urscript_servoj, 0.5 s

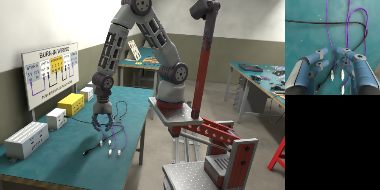R joints -20 33 128 -14 22 -141, 681 123 48, -1 -10 -100, -100 9 0, 20, tips 18 -18 146, 18 18 147, -18 18 147, -18 -17 146. Torso joints 409. Base. Camera 728 1077 570, -23 -91 -34, -97 23 6
servoj([-0.3532, 0.5838, 2.2270, -0.2430, 0.3798, -2.4679])
rq_move(215)
set_thumb([0.018, -0.018, 0.146])
set_index([0.018, 0.018, 0.147])
set_middle([-0.018, 0.018, 0.147])
set_ring([-0.018, -0.017, 0.146])
set_torso([0.409])
set_base([0.000, 0.000, 0.0000])

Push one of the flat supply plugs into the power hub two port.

servoj([-0.4731, 0.6344, 2.1254, -0.2755, 0.4751, -2.3249])
set_index([0.018, 0.018, 0.146])
set_middle([-0.018, 0.018, 0.146])
set_ring([-0.018, -0.018, 0.146])
set_base([0.000, 0.000, 0.0001])
